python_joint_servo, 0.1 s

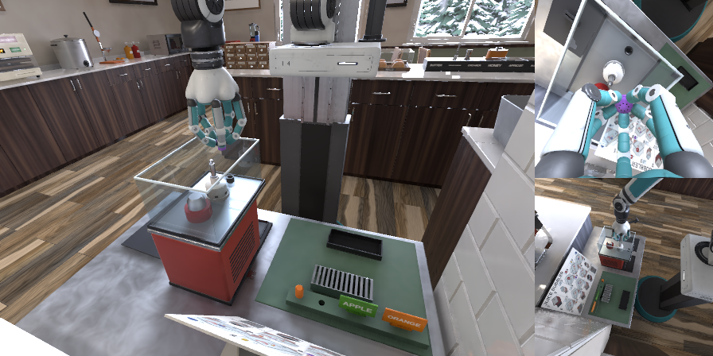R joints 11 28 114 1 38 -84, 529 -93 361, 0 1 -100, 31 95 0, 22, tips 0 -19 144, 18 -6 144, 11 16 144, -11 15 144, -18 -6 144. Torso joints 847. Base. Camera 976 197 576, -79 -32 -53, -35 93 -4
arm.servo_j([0.200, 0.485, 1.996, 0.009, 0.665, -1.465])
arm.gripper.move(0.022)
arm.move_thumb(0.000, -0.019, 0.144)
arm.move_index(0.018, -0.006, 0.144)
arm.move_middle(0.011, 0.016, 0.144)
arm.move_ring(-0.011, 0.015, 0.144)
arm.move_little(-0.018, -0.006, 0.144)
torso.move(0.847)
base.move(0.000, 0.000, 0.000)

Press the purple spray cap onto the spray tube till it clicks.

arm.servo_j([0.245, 0.541, 1.956, -0.001, 0.644, -1.502])
arm.gripper.move(0.008)
arm.move_thumb(0.000, -0.008, 0.138)
arm.move_index(0.002, 0.000, 0.134)
arm.move_middle(0.001, 0.001, 0.134)
arm.move_ring(-0.002, 0.003, 0.135)
arm.move_little(0.000, 0.000, 0.134)
